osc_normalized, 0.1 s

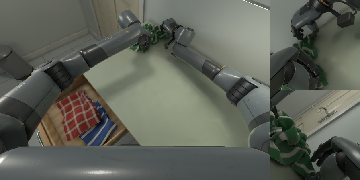R 804 -187 828, 57 -6 -82, 75 43 50, 33, tips 17 23 123, 26 72 125, 6 72 125, -15 72 121. L 681 -51 819, 0 0 -100, -79 62 0, 0, tips 18 -40 122, 25 -60 123, 6 -52 126, -13 -50 121. Base. Head 0 60. Camera 115 0 1311, 50 0 -87, 0 -100 0

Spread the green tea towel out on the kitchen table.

[-0.003, 0.002, -0.007, -0.059, 0.017, -0.061, 0.22, 0.000, 0.000, 0.000, 0.000, 0.000, 0.000, 0.000, 0.000, 0.000, 0.000, 0.000, 0.000, -0.001, 0.000, 0.002, 0.000, 0.000, 0.000, 1.00, 0.000, 0.000, 0.000, 0.000, 0.000, 0.000, 0.000, 0.000, 0.000, 0.000, 0.000, 0.000, 0.000, 0.000, 0.000, 0.000, 0.000]
